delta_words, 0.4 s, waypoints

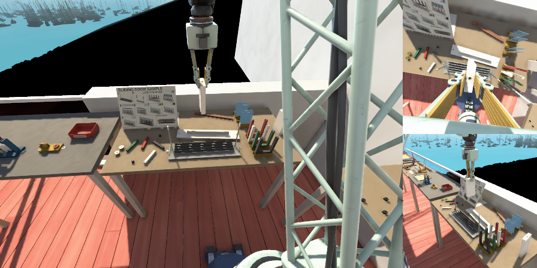R 4 343 732, 2 100 1, 99 -2 12, 25. Base. Camera 783, 0 69 72, 100 0 0

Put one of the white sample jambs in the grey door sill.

R left 139 down 3 near 50 cw 1 tipleft 1 close 24
